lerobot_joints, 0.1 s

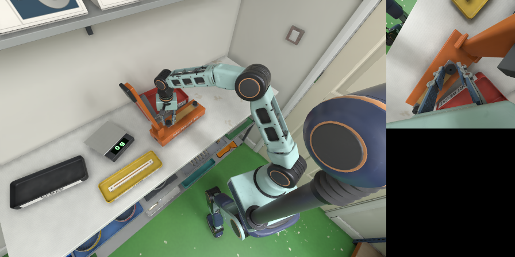R joints -26 39 18 80 -13 62 57, 485 350 109, 0 0 -100, 19 98 0, 37. Torso joints 328. Base. Camera -80 452 873, 52 -23 -82, -32 -95 6
{"j1.pos": -26.1, "j2.pos": 39.3, "j3.pos": 17.9, "j4.pos": 80.3, "j5.pos": -12.8, "j6.pos": 62.3, "j7.pos": 57.2, "grip.pos": 27, "t1.pos": 328.1, "forward.pos": 0.0, "left.pos": 0.0, "turn_left.pos": 0.0}

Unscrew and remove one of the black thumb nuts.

{"j1.pos": -26.0, "j2.pos": 39.3, "j3.pos": 18.0, "j4.pos": 80.3, "j5.pos": -12.9, "j6.pos": 62.3, "j7.pos": 56.7, "grip.pos": 18, "t1.pos": 328.1, "forward.pos": -0.1, "left.pos": 0.0, "turn_left.pos": 0.0}
